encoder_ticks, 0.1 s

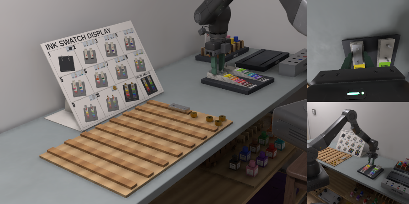R joints -1 61 68 0 52 -15, 664 -54 53, 0 0 -100, 28 -96 0, 35. Torso joints 466. Base. Camera -626 911 566, 82 -43 -37, -48 -88 -4
2037,2739,2819,2048,2635,1875,35,466,0,0,2048

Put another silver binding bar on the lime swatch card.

2036,2735,2820,2048,2638,1875,35,467,0,0,2048
